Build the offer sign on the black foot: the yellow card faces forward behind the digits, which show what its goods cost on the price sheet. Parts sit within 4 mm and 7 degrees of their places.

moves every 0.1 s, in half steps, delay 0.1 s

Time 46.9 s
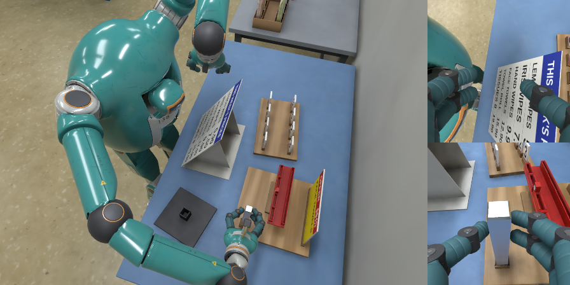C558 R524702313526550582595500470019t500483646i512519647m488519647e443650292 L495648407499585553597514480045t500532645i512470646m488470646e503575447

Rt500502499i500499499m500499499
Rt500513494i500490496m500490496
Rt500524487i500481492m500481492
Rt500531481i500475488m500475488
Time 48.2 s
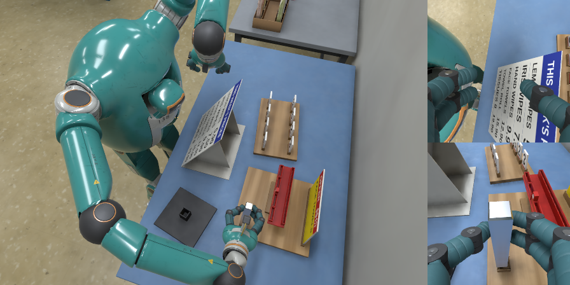C558 R523695314527550582595500469014t500486645i512517646m488517646e441647291 L495648407499585553597514480045t500532645i512470646m488470646e503575447

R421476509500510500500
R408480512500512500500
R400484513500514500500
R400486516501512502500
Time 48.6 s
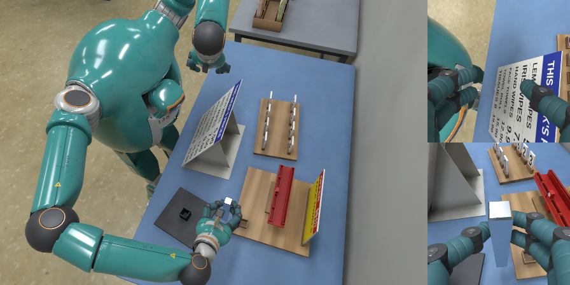C558 R506690315534551579592499461014t500486645i512517646m488517646e420639285 L495648407499585553597514480045t500532645i512470646m488470646e503575447

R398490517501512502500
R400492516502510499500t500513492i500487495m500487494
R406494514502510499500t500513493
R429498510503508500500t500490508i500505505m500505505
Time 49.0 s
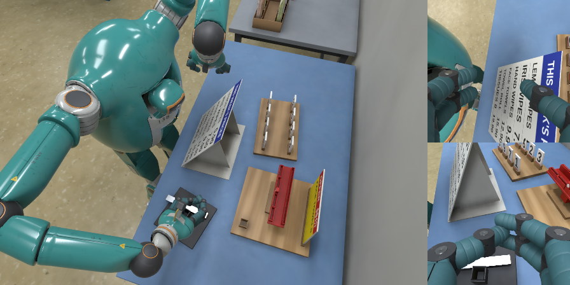C558 R485688319542550576588499452000t500502637i512504641m488504642e395632287 L495648407499585553597514480045t500532645i512470646m488470646e503575447

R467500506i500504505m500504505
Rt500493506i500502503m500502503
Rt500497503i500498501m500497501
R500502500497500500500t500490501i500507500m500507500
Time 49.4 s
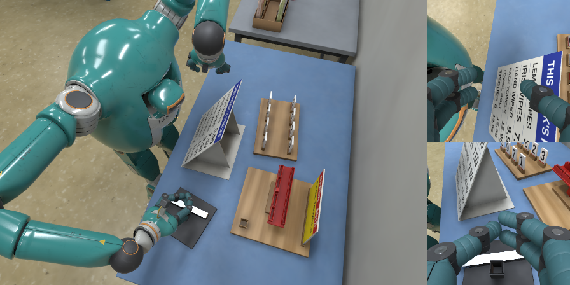C558 R478688320544550575586500450000t500494645i512508646m488507646e385629290 L496648407499585553597514480045t500532645i512470646m488470646e503575447

R495506504491496495500t500482500i500516500m500516500
R493510508481488492500t500475500i500524500m500524500
R490520513466478486500t500480500i500520500m500521500
R490528516455472482500i500513500m500513500
